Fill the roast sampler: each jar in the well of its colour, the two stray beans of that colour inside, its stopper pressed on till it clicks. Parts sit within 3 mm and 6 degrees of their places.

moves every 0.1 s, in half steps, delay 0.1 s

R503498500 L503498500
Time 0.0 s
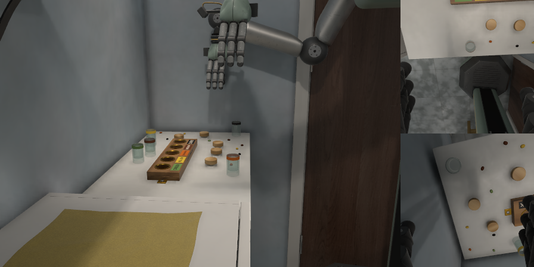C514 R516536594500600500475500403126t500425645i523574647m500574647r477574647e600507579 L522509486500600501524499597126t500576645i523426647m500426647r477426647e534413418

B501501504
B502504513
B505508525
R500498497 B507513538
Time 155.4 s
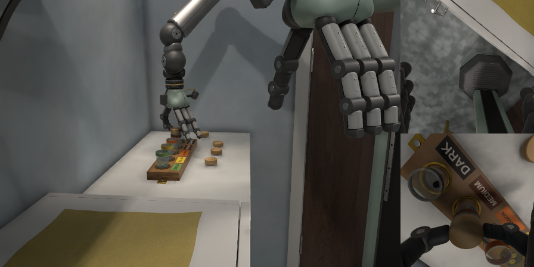C514 R478571539500600500571500430032t500473629i523585643m500523631r477586642e523446567 L532517352500600501458499591126t500576645i523426647m500426647r477426647e584420306

Rt500499500m500500499r500501500
Rt500499500m500501500
R503496500t500498500i500500501
R503484500t500494500i500501500m500505500r500501500
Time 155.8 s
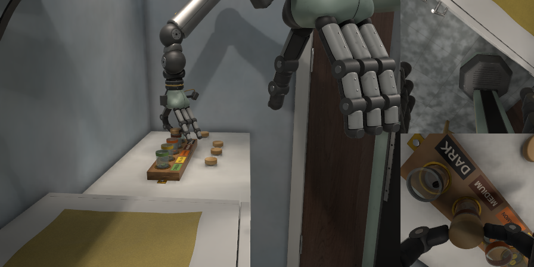C514 R478571539500600500571500430035t500472629i523587641m500525630r477588641e523446567 L532517352500600501458499591126t500576645i523426647m500426647r477426647e585420306

R500472500t500503500i500515488m500499501r500516487
R500472500t500508500m500494500
R502480499t500512500m500490500r500513490
Rt500504500m500498500
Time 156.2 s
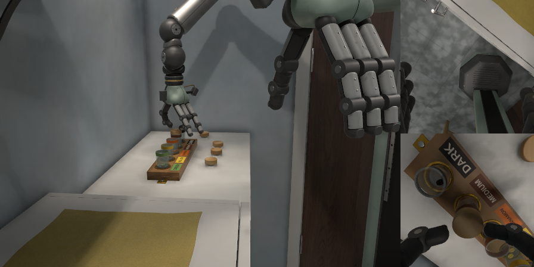C514 R478567539500600500572500430035t500472629i523597634m500525631r477597634e524444568 L532517352500600501458499591126t500576645i523426647m500426647r477426647e584420306

R502498499t500501499i500501500m500497499r500500501
R503502500t500497500i500501499m500499500r500500499
R503504500t500501500m500495500
Rt500504500r500502498
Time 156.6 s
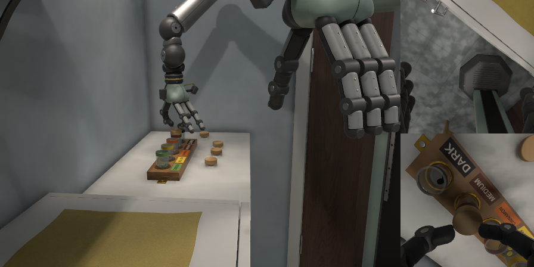C514 R477566539500600500571500430025t500476629i523602630m500519630r477600631e524443568 L532517352500600501458499591126t500576645i523426647m500426647r477426647e584420306

Rt500505500m500496500
Rt500505500
Rt500504500r500503497
Rt500501499i500499501m500497499r500502498
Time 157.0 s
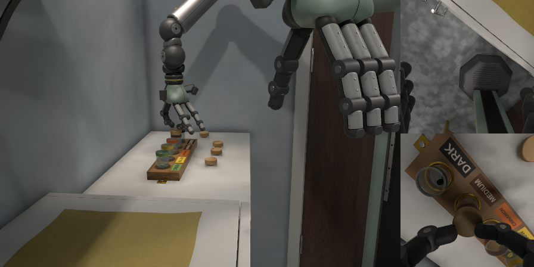C514 R477567539500600500572500430017t500481629i523602629m500515630r477600632e524444568 L532517352500600501458499591126t500576645i523426647m500426647r477426647e584420306

R502502499t500501499i500501500m500500501r500503497
R503506500i500500501m500498499r500503497
R503512500t500501500m500501500r500503498
R503514500i500499501m500501500
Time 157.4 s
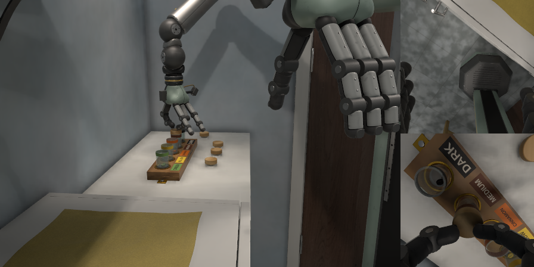C514 R477568539500600500571500430014t500482629i523603629m500514630r477599632e524444568 L532517352500600501458499591126t500576645i523426647m500426647r477426647e584420306

R504518499t500501501i500501499r500503497
R506526498m500501502
R506532498i500501499
R506538498m500501504
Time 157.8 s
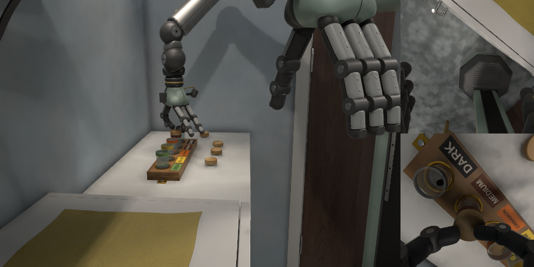C514 R477569540499600500571501430013t500483627i523602630m500515628r477602630e523445568 L533517352500600501458499591126t500576645i523426647m500426647r477426647e584420306

R506538498
Rt500501505i500502498m500500506
Rt500501506
Rm500500507
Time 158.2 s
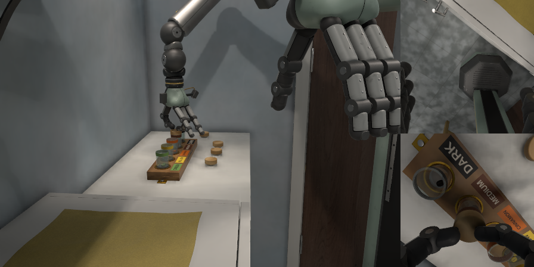C514 R477569540499600501571501430014t500483625i523601631m500515626r477602629e523446567 L533517351500600501458499591126t500576645i523426647m500426647r477426647e584420306

R506534498t500501507m500499508
R506520498
R507502499t500500507m500500509
R512492514
R520486533t500498504m500504505
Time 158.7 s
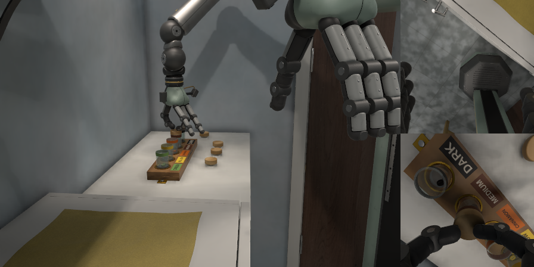C514 R477568540499600500571501430012t500484630i523601631m500513631r477603629e524445568 L532517352500600501458499591126t500576645i523426647m500426647r477426647e584421306

R533488562t500493502m500509503
R541492581t500491498m500511498
R545496594t500489498m500510496
R545502594t500488498m500510496
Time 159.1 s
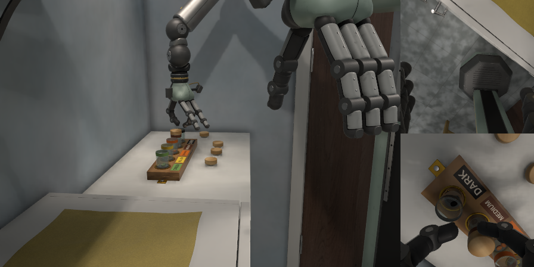C514 R483566551500600500571500430024t500479633i523601631m500521635r477603629e529438571 L532517352500600501458499591126t500576645i523426647m500426647r477426647e585420306

R545506594t500491497m500508497
R542510594t500494498
R541516592
R541522589
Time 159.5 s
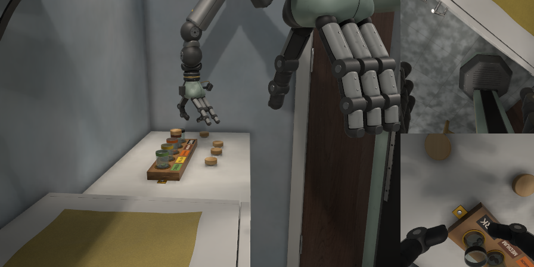C514 R492568572500600500571500430044t500469629i523601631m500531631r477603629e534432573 L532517352500600501458499591126t500576645i523426647m500426647r477426647e585420306

R540534582
R534546569
R523546544
R511538519
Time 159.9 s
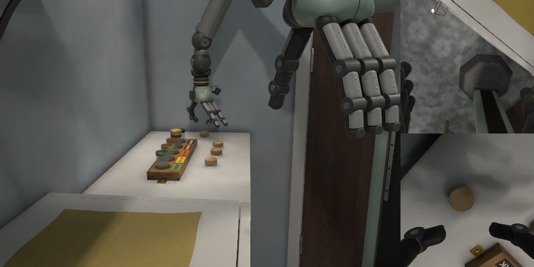C514 R500576590500600500571500430047t500467629i523601631m500532630r477603629e532436573 L532517352500600501458499591126t500576645i523426647m500426647r477426647e585420306

R505522506
hold
hold
hold
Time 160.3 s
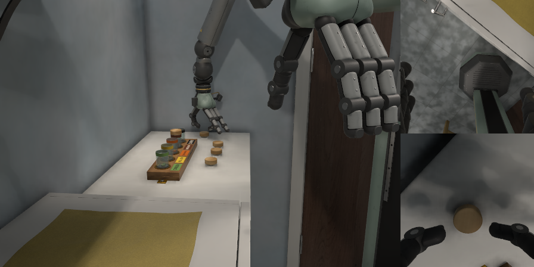C514 R501581593500600500571500430047t500467629i523601631m500532630r477603629e531441572 L532517352500600501458499591126t500576645i523426647m500426647r477426647e585420306

R502516499i500502498m500498500
R502534499t500500501i500501499
R502532499t500502500i500500499m500495499r500497502
R503520500i500502498m500498500r500501500
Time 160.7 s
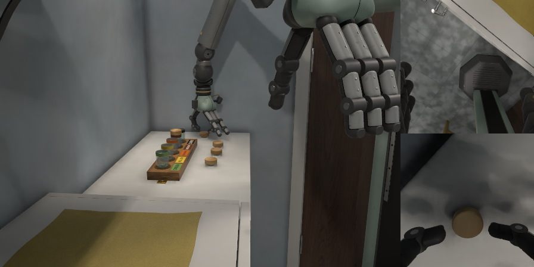C514 R501586593500600500571500430045t500467629i523600631m500530630r477602629e529446570 L532517352500600501458499591126t500576645i523426647m500426647r477426647e584420306

Rt500505499m500495500r500501499
R504500499t500507500m500496501
Rt500506500m500495500
Rm500495500
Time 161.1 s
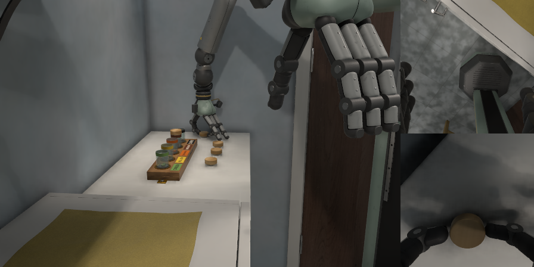C514 R501588593500600500571500430037t500471629i523600632m500526630r477602629e529447570 L532517352500600501458499591126t500576645i523426647m500426647r477426647e585420306

Rt500499499m500498499
Rt500501499i500501499m500495498r500498502
R502496499t500503498i500498502m500492496r500495504
R502480499t500505498i500495504m500491497r500494505
R499458496t500506498i500493505m500491497r500494505
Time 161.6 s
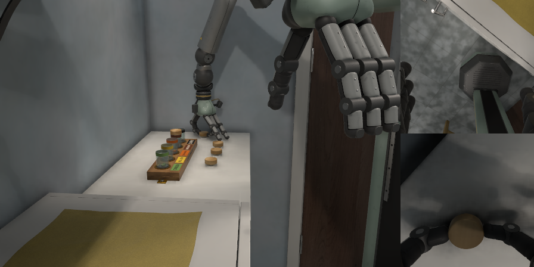C514 R501588593500600500571500430033t500473629i523599633m500523630r477601631e529447570 L532517352500600501458499591126t500576645i523426647m500426647r477426647e585420306

R491438481t500506498i500493505r500494505
R481426460t500507498i500493504m500491497r500493505
R467432438i500493504r500493504
R458448422i500493504r500493504e512480505
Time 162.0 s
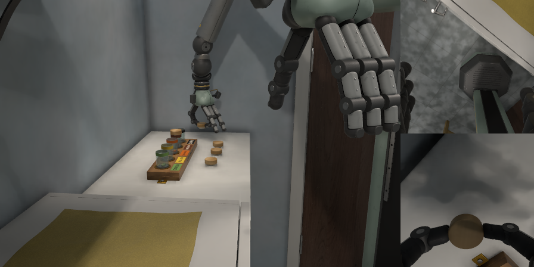C514 R498576589499600500571501430032t500473629i523590639m500523630r477593637e532436572 L532517352500600501458499591126t500576645i523426647m500426647r477426647e585420306

R453466413i500493504r500493504
R451476410i500493503r500493504
R452486409r500494503
R456490416i500496502r500494503
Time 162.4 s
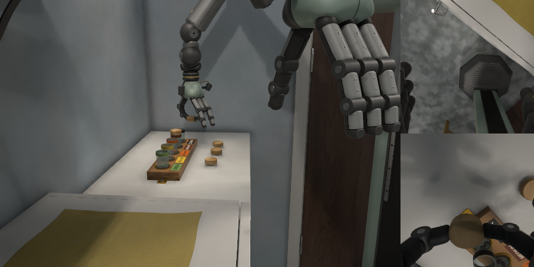C514 R488567571500600500572500430032t500474629i523582643m500523630r477584642e533434573 L532517352500600501458499591126t500576645i523426647m500426647r477426647e584420306

R465494432
R478496453
R490498477
hold
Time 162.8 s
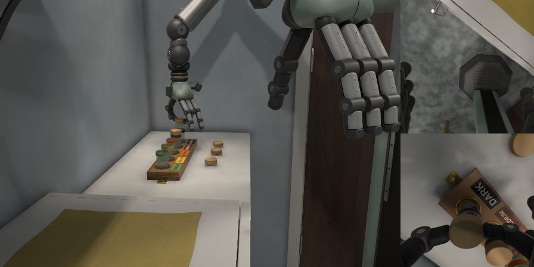C514 R480566556500600500572500430032t500474629i523578645m500523630r477579644e529438571 L532517352500600501458499591126t500576645i523426647m500426647r477426647e585420306

hold
hold
R503510497
R503520497
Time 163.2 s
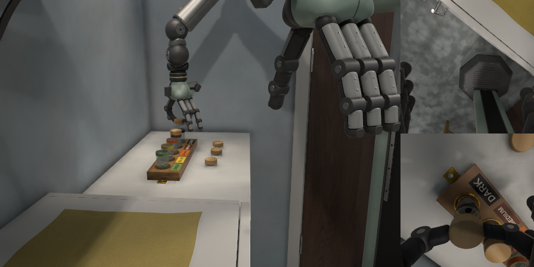C514 R480566556500600500571500430032t500474629i523578645m500523630r477579644e529439571 L532517352500600501458499591126t500576645i523426647m500426647r477426647e585420306

R503518497
R503512500t500504498m500493497
R503508500t500501499m500497499
R503504500t500499500m500500501
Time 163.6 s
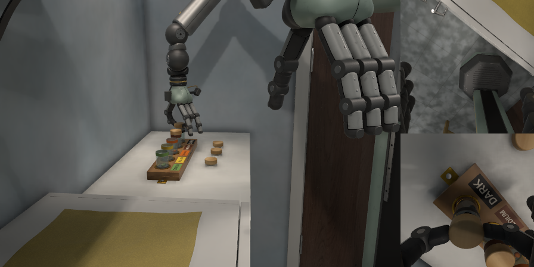C514 R480570555500600500571500430032t500474629i523578645m500523630r477579644e527441570 L532517352500600501458499591126t500576645i523426647m500426647r477426647e585420306

Rm500501500
Rt500499500
Rt500499500m500501499
R502496499
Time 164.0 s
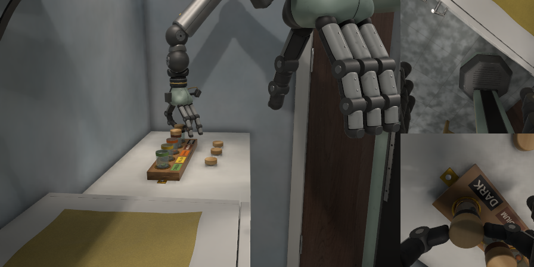C514 R480571555500600500571500430035t500472629i523578645m500525631r477579644e527442570 L532517352500600501458499591126t500576645i523426647m500426647r477426647e585420306

R502484499t500495500m500504499
R501470502t500503500i500525484m500498500r500524485
R501470502t500507500m500494500
R503480500t500512500m500490500
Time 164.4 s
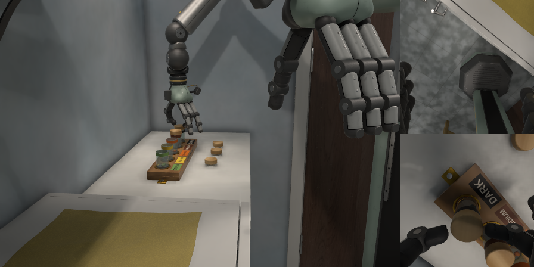C514 R479568555500600500571500430039t500470629i523584643m500526630r477585642e528440570 L532517352500600501458499591126t500576645i523426647m500426647r477426647e585420306

Rt500501500m500499500
R502498499t500502499i500501499m500497498r500499500
R502502499t500499500i500501499m500498500r500501499
R502504499t500503500m500496501
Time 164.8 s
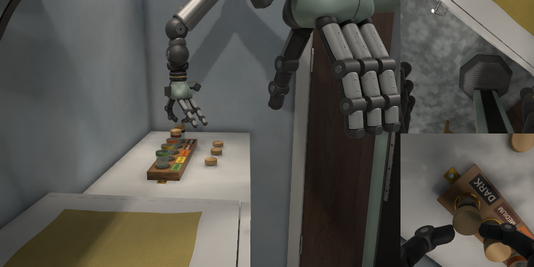C514 R480566556500600500571500430026t500477629i523602630m500520630r477601630e529439571 L532517352500600501458499591126t500576645i523426647m500426647r477426647e585420306

Rt500504500m500496501
Rt500505500
Rt500504500
Rt500500499m500498499
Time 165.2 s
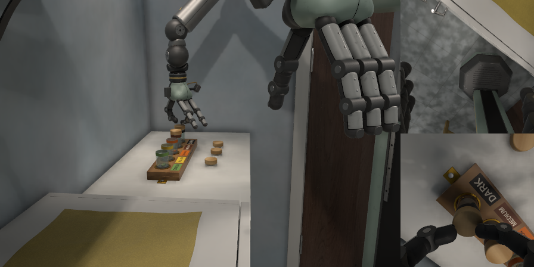C514 R479567556500600500571500430018t500480629i523603629m500516630r477603629e528439571 L532517352500600501458499591126t500576645i523426647m500426647r477426647e585420306

Rt500500499m500499500
R503502500
R503508500t500502499i500498501m500497499r500498502
R503512497t500501500i500500499m500500501r500499500
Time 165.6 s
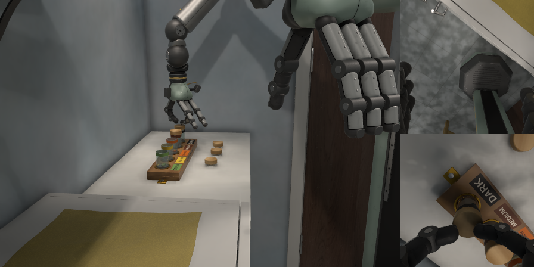C514 R479567556500600500571500430015t500481628i523603629m500514630r477603629e528439571 L532517352500600501458499591126t500576645i523426647m500426647r477426647e585420306

R502514499t500501500i500501500m500499500
R503518500t500502501m500502501r500501499
R504526499
R504532499t500502502m500501503
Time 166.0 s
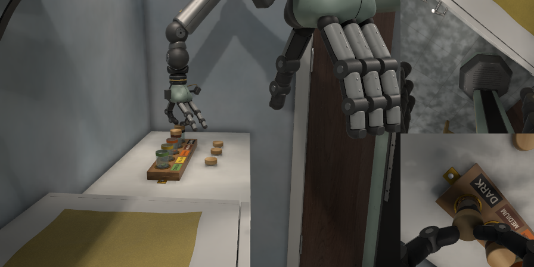C514 R479569556499600500571501430014t500483627i523603629m500514628r477602629e528440570 L533517352500600501458499591126t500576645i523426647m500426647r477426647e584420306

R504538499m500501504
R506538498
Rt500501504m500499506
Rt500501505
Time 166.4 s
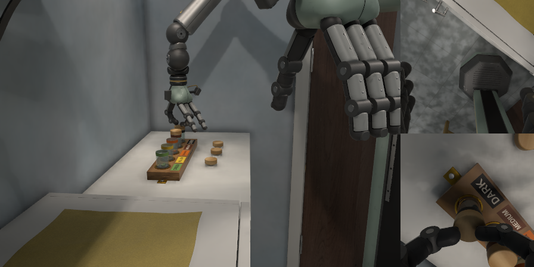C514 R479569556499600501571502430015t500484626i523602629m500516627r477603629e527441570 L533517351500600501458499591126t500576645i523426647m500426647r477426647e584420306

Rm500499507
R506534498t500501506
R506518498m500499508
R509500498t500501506m500499508
R521484497t500501506m500500507
